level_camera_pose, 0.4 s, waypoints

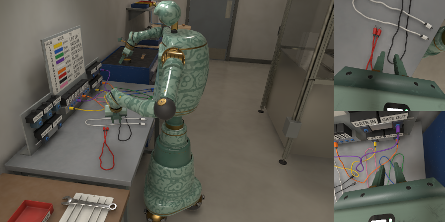R -315 572 1817, -50 87 0, 0 0 100, 26. L -241 705 1180, -10 88 46, 98 0 21, 25. Base. Camera 827, 2 47 88, 100 -5 0
R421643704450587500500500600026 L440676545490588546598500521025 B500500500

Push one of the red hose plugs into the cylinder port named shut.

R421643704451587500500500600026 B483450436
